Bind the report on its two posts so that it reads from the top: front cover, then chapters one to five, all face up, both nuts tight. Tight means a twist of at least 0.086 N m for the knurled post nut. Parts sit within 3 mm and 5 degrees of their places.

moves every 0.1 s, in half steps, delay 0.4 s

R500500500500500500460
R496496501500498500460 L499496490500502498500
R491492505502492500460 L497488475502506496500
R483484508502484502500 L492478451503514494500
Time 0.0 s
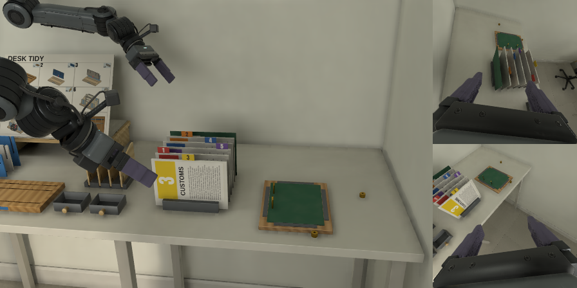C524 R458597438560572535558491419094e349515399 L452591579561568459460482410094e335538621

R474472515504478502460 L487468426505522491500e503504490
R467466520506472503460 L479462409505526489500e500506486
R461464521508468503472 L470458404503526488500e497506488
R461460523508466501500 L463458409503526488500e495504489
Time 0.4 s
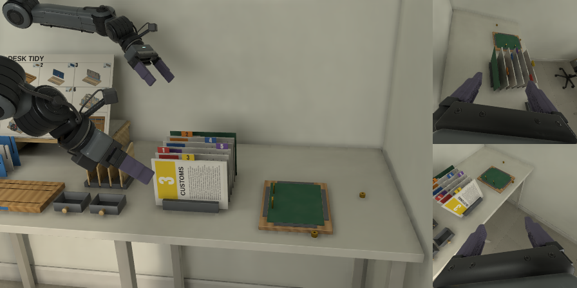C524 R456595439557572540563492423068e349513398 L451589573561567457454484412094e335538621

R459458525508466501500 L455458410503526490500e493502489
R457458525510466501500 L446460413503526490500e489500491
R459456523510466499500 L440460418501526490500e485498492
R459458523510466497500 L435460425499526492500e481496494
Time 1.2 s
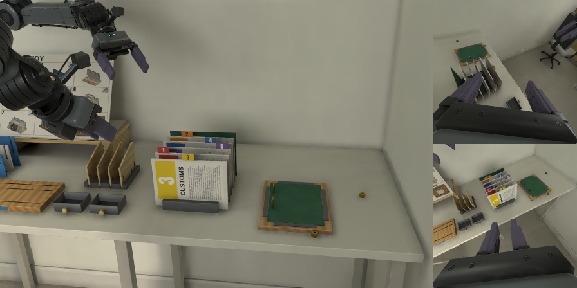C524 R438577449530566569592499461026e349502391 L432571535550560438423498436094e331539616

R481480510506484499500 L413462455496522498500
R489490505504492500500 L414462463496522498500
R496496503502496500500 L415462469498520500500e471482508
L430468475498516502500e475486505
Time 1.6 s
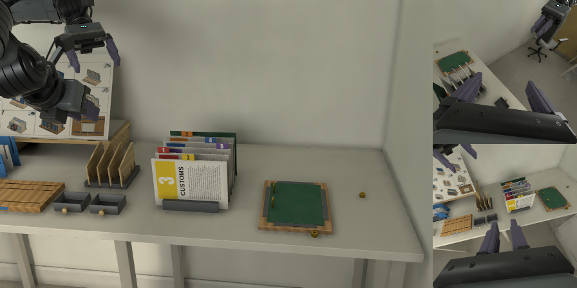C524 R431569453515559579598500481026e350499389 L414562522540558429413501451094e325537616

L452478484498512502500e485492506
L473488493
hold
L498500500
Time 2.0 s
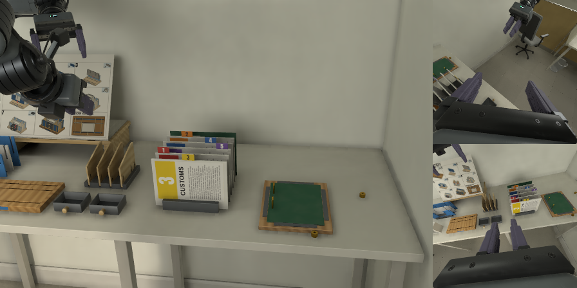C524 R429568454512558580599500485026e351498389 L397554514530557423407501464094e318533617

hold
hold
B500499502
B501496507
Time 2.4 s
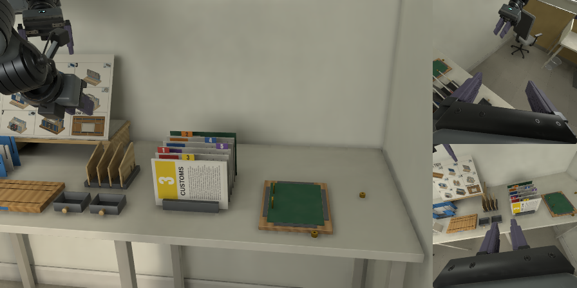C524 R429568454512558581599500485026e351498389 L393552513528556422406500466094e317532618

B502491513
B503486520
B504482527
B505479534
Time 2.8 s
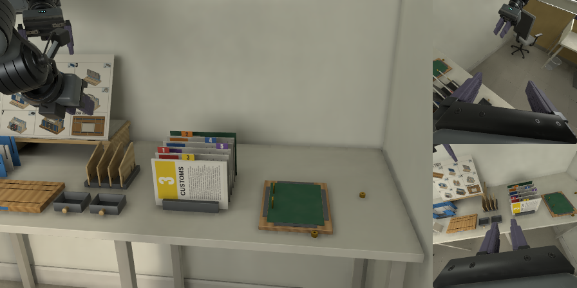C524 R430568454511558581599500486026e352498389 L393553514528556422406500466094e316532617

B507475540
B508471545
B508467551
B509464556
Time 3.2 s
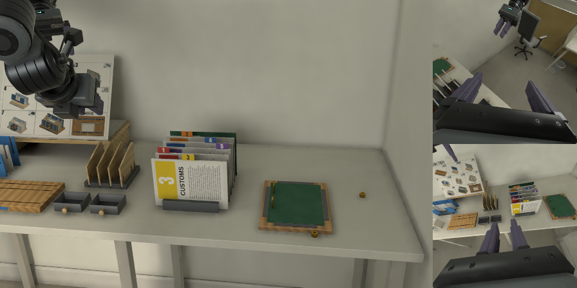C524 R436568454505558581600500494026e364498383 L395553510535556425409500458094e310532607

B511461561
B512458565
B512456569
B513454573
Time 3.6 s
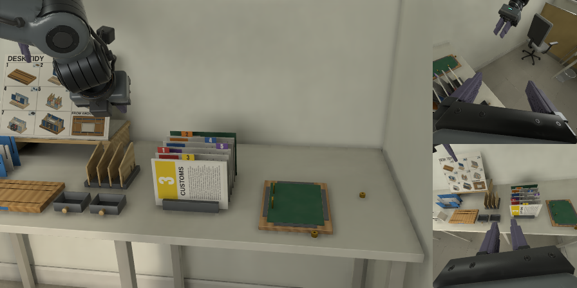C524 R448568455492558581600500509026e388498374 L399553505546556431417500445094e300532587

B514452576
B514450578
B514449580
B515448582
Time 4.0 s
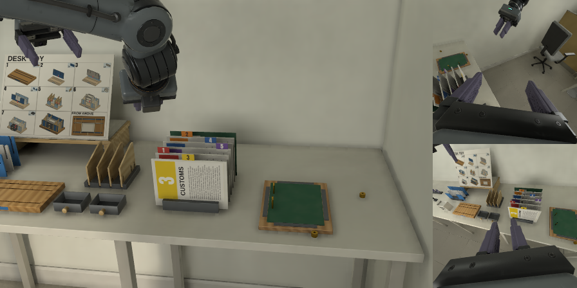C524 R465568460475558578595500530026e423498368 L406553498559556442430500428094e292532558

B516447583
B516447583
B515448582
B515449581
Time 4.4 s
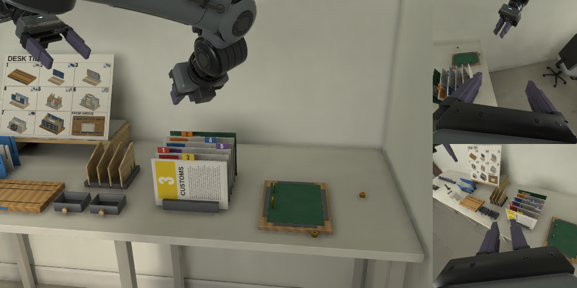C524 R482568470457558569585500553026e464498371 L415553493572556459450500413094e290532523

B515449581
B514450579
B513452576
B513453573
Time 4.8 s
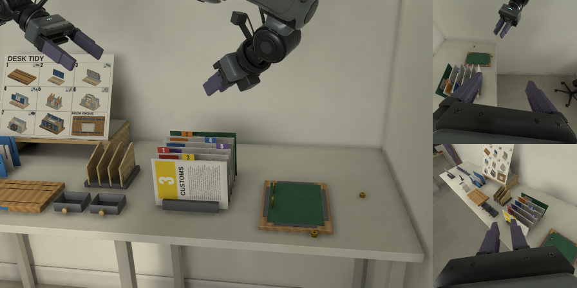C524 R496568485441558556569500573026e504498384 L426553490580556478474500404094e297532487

B513455569
B512458565
B510461561
B509464557
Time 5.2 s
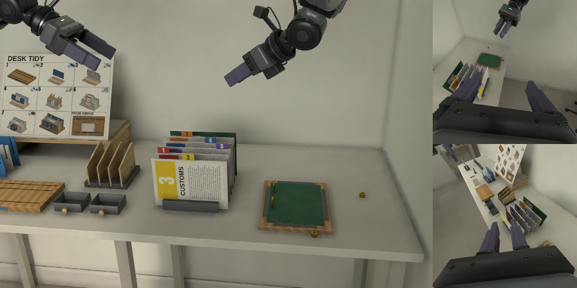C524 R506568501429558540550500587026e537498406 L437553490583556498497500400094e312532456

B509467552
B508471545
B506475539
B505479534
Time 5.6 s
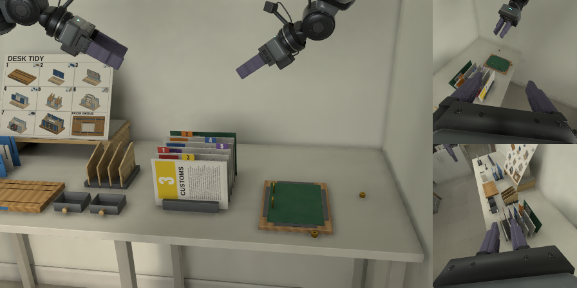C524 R511568516423558526532500595026e560498428 L445553491582556513516500401094e329532435

B504483528
B503486521
B502490514
B501495507
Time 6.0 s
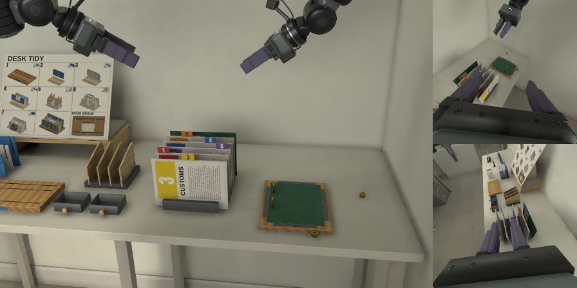C524 R512568526420558516520500598026e572498445 L451553493579556524528500404094e343532423

hold
hold
hold
hold
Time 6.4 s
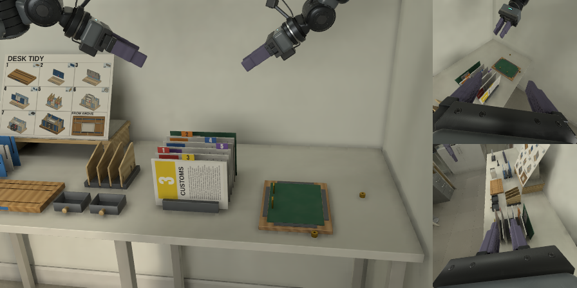C524 R513568530420558512516500599026e577498452 L453553494578556527533500406094e348532418

hold
R500506500 L500506500
R500514500e500514500 L500514500e500514500
R500524500e500526500 L500524500e500528502
R500534500e500536500 L500532500e500538502
R500540500e500540500 L500540500e500538498
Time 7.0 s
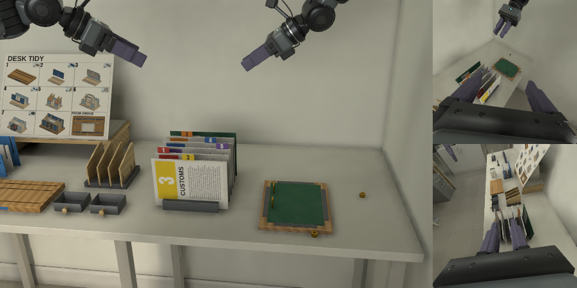C524 R513568530420558513516500599026e576498452 L452553494578556527533500406094e348532418

R500550500e498544502 L500550500e500538496
R500548500e498544502 L500548500e500538496
R500540500e500540500 L500540500e500540498
R500538500e500538500 L500538500e500540500
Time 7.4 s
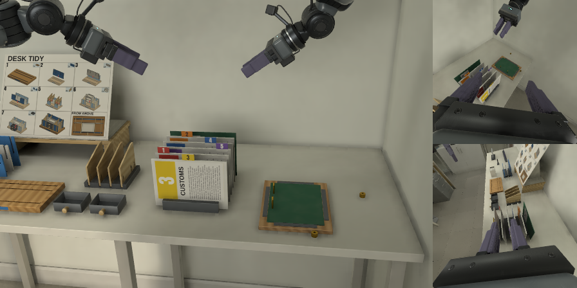C524 R513575530420558513516500599026e576506452 L453559494578556527533500406094e348539418

R500540500e500540500 L500540500e500540500
R500542500e500540500 L500542500e500540500
R500540500e500540500 L500540500e500540500
R500538500e500540500 L500538500e500540500
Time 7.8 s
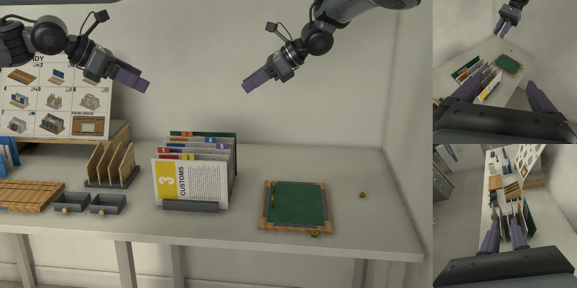C524 R513585530420558513516500599026e576515452 L452569494578556527533500406094e348548418

R500538500e500540500 L500538500e500540500
R498540500e500540500 L500540500e500540500
R500538500e500538500 L500538500e500540500
R500540500e500540500 L500540500e500540500
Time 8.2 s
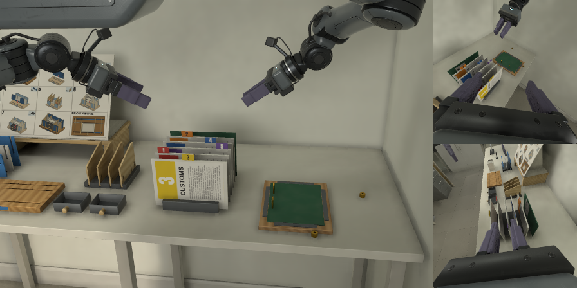C524 R513594530420558513516500599026e576524452 L452578494578556527533500406094e348557418

R500540500e500540500 L500540500e500540500
R500540500e500540500 L500540500e500540500
R500540500e500540500 L500540500e500540500
R500538500e500538500 L500538500e500540502
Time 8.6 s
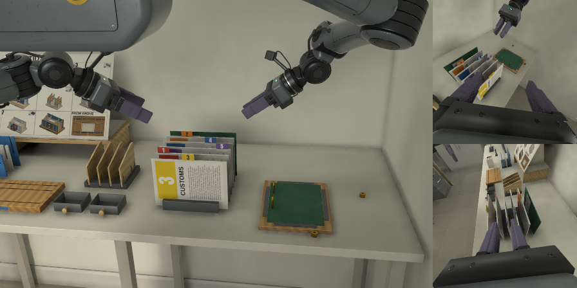C524 R513603530420558513516500599026e576533452 L452587494578556527533500406094e348566418

R500538500e500538500 L500536500e500540500
R500538500e500540500 L500538500e500540500
R500540500e500540500 L500540500e500540500
R500538500e500538500 L500538500e500540500
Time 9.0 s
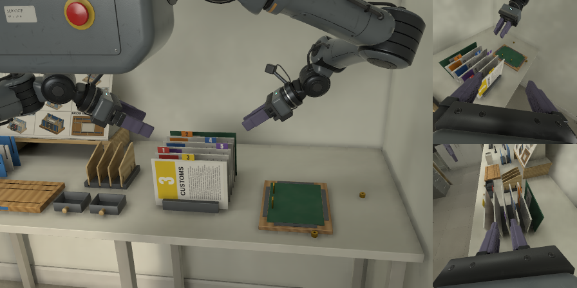C524 R513612530420558513516500599026e576542452 L452596494578556527533500406094e348575418

R500532500e502536498 L500532500e500540502
R500522500e502530496 L502524500e499538506
R500512500e502518498 L500514500e498524504
L500504500
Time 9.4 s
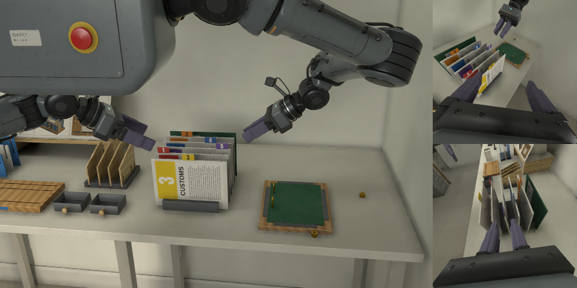C524 R513620530420558512516500599026e576551452 L452605494578556527533500406094e348583418

R500502500
hold
hold
hold
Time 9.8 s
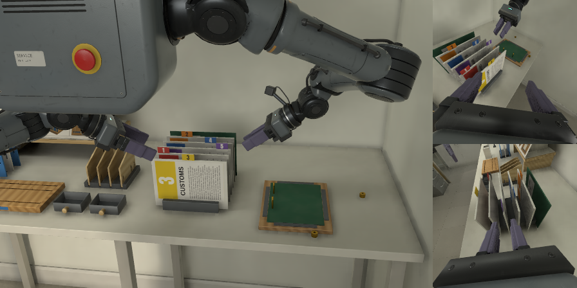C524 R513624530420558513516500599026e577555451 L452609494578556527533500406094e348589419

R494506501
R486512502
R471520505
R461526507
R457530507
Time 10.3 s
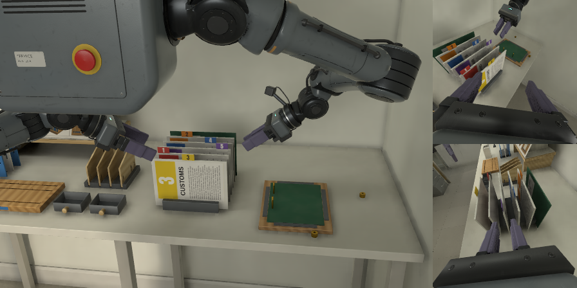C524 R513624530420558513516500599026e576555452 L453609494578556527533500406094e348589419

R461530505
R471522505
R481512504
R492506503
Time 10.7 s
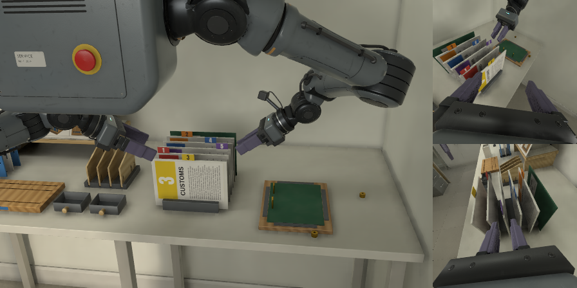C524 R506629531420558512516500599026e573560454 L453609494578556527533500406094e348589419

hold
hold
hold
R500500500500498500474
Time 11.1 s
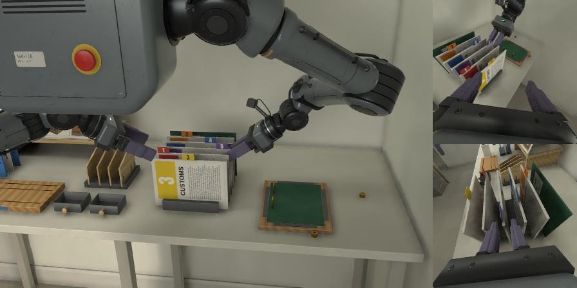C524 R500633532420558512516500599026e571563455 L453609494578556527533500406094e348589419

hold
hold
hold
hold
hold
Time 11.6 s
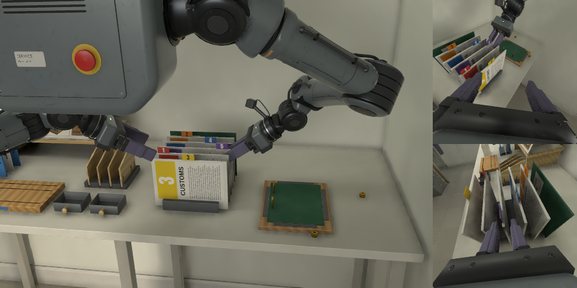C524 R500633532419558512515500599026e571563456 L453609494578556527533500406094e348589419

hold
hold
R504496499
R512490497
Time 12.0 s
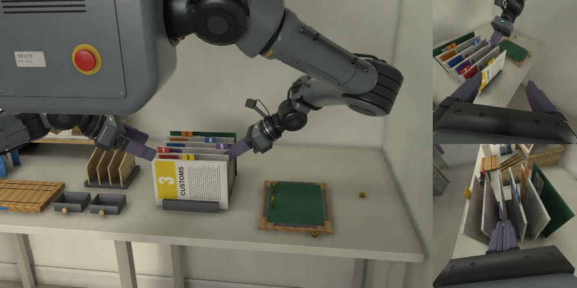C524 R500633532419558512515500599004e571563456 L453609494578556527533500406094e348589419

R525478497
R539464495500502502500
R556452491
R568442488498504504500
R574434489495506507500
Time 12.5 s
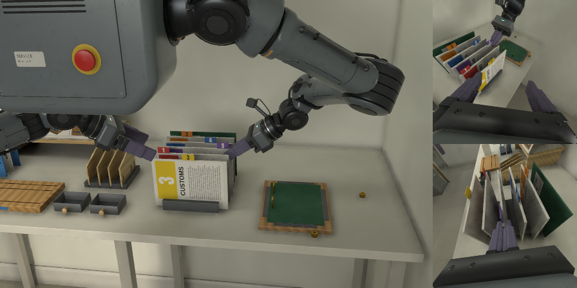C524 R502632531420558512515500599005e573561455 L452609494578556527533500406094e348589419

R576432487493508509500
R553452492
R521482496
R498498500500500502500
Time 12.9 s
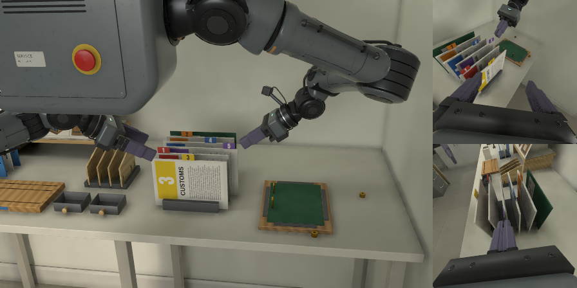C524 R514620530419557514518502598000e578551449 L453609494578556527533500406094e348589419

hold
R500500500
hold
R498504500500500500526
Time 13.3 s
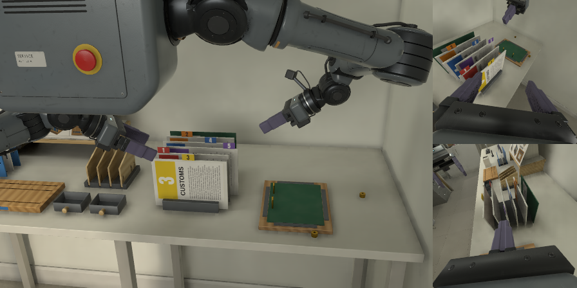C524 R524612528417554515520505598000e580546447 L453609494578556527533500406094e348589419

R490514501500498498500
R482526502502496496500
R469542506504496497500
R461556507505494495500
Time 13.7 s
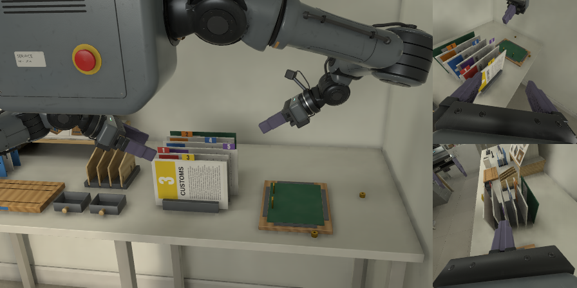C524 R523612528417554515521505598000e580546447 L453609494578556527533500406094e348589419

R457558507503494494500
R457552507503496494500
R455544507
R459536507
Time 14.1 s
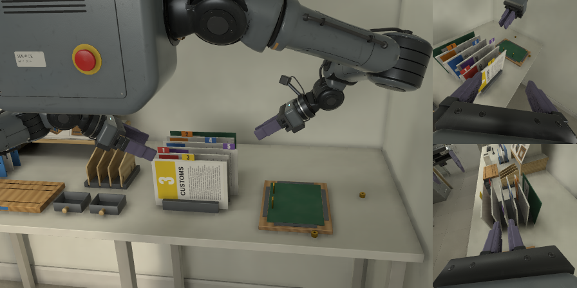C524 R518620529418556513518503598026e578552450 L453609494578556527533500406094e348589419

R469524506500500500500
R479514504
R492506501
hold
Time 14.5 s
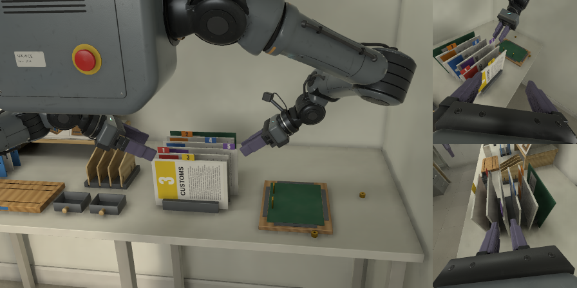C524 R508631530419558512515500599026e574559454 L453609494578556527533500406094e348589419

hold
R500500500500500500474
hold
hold
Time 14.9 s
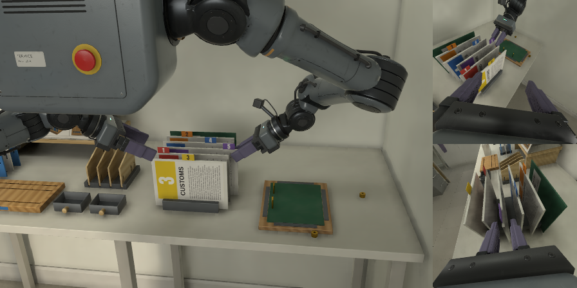C524 R505633531419558512515500599026e573561455 L453609494578556527533500406094e348589419

hold
hold
hold
R500496500
R502486498
